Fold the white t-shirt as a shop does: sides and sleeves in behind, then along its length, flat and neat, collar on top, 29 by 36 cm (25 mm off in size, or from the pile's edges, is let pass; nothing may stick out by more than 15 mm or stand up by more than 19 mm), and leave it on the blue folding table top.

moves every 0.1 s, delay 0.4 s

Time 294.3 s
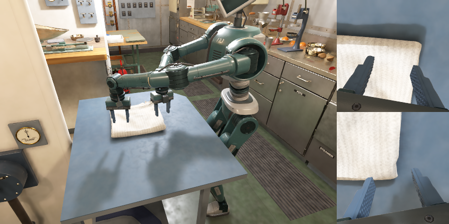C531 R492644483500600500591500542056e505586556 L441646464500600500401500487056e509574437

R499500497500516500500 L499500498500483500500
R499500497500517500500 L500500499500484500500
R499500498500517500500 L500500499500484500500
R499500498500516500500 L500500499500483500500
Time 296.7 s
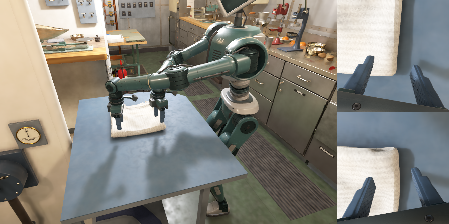C531 R487648475500600500543500410056e511592546 L440650461500600500512500401056e509576437

R499501499500503500500 L500501500500497500500
hold
R500500500
hold
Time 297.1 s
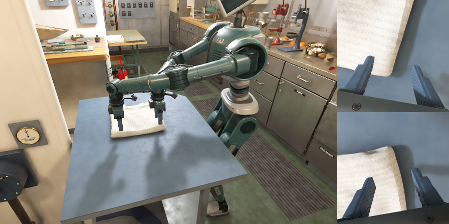C531 R487649474500600500529500404056e512592545 L440651461500600500527500404056e509576437

L500500501
R500500503 L499500503 B500502500
R499500506 L498500506 B499505500
R497500509 L498500509 B498509500
R497500509 L498500510 B497511500
R497500510 L498500509 B497511500
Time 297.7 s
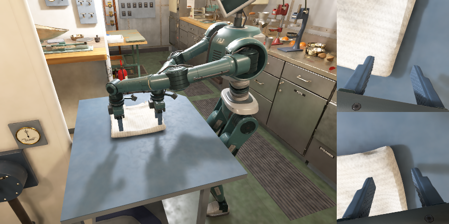C531 R487649474500600500528500404056e512593545 L440651461500600500528500404056e509576437

R499500508 L498500508 B498508500
R499500506 L499500505 B499505500
L499500503
hold
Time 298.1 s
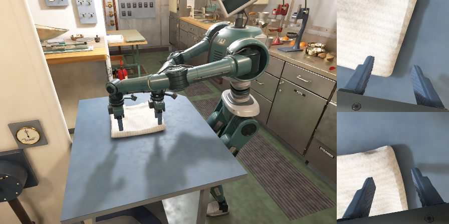C531 R486649474500600500528500404056e511593545 L440651461500600500528500404056e509576436

L500500500
hold
hold
R500502500501500500494 L500502500501500500494
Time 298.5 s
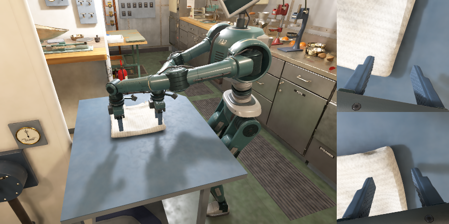C531 R487649474500600500528500404056e511593545 L440651461500600500528500404056e509576436

R500504501 L500504501
R500507501502500501500 L500507501502500501500
R499509501503500501500 L499509501503500501500
R500511501504500501500 L499511501504500501500
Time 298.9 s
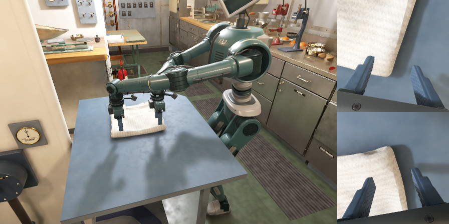C531 R487650474500600500528500404056e511593545 L440651461500600500528500404056e509577436

R499513502504500501500 L499512502504500501500
R499513502504500501500 L500513501504500501500
R500513502504500501500 L500512502504500502500
R500512502504500501500 L500511501504500501500
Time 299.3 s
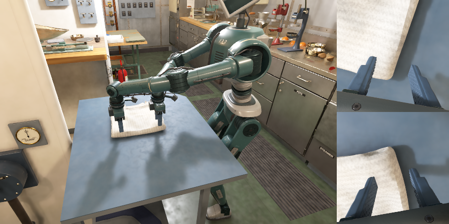C531 R486653474499600504528504404050e512594543 L440654461499600504528504404050e509579436

R499510501503500501500 L499510501503500501500
R499507501502500501500 L499508501502500501500
R499505501502500501500 L500505501
L500502500501500500500
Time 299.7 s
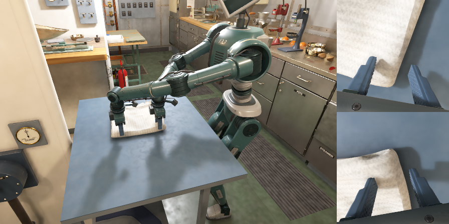C531 R486659475497599510528510404050e515595539 L440660462497599510528511404050e510583435

hold
L500500500
hold
R500501500
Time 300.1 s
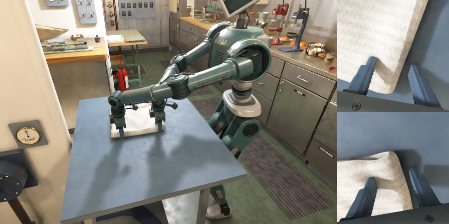C531 R486662476496599513527514405050e516596537 L440663463496599513527514405050e511584436

L500501500
R500502500 L500503500
R500503501 L500504501
R500503501 L500504501
R500503500 L500504501
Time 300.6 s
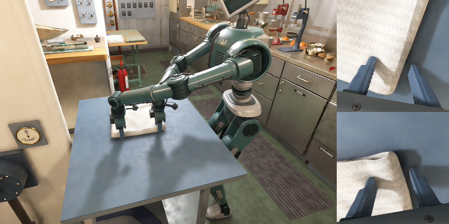C531 R486662476496599513527514405050e516596537 L440663463496599513527514405050e511584436

R500503500 L500505500
R500503500 L500505500
R500503501 L500504501
L500504501
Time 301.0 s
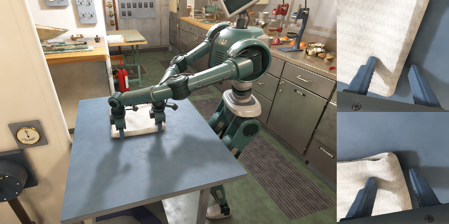C531 R486663476496599513527514405050e516596537 L440665463496599513527514405050e511585437

R500502500
R500502500 L500503500
R500502500
R499503500
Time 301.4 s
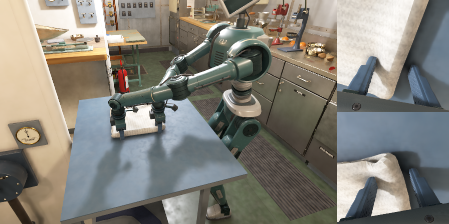C531 R486664476496599513527514405050e516597537 L440666463496599514527514405050e511586438

R499503500 L500504500
hold
hold
R500503500
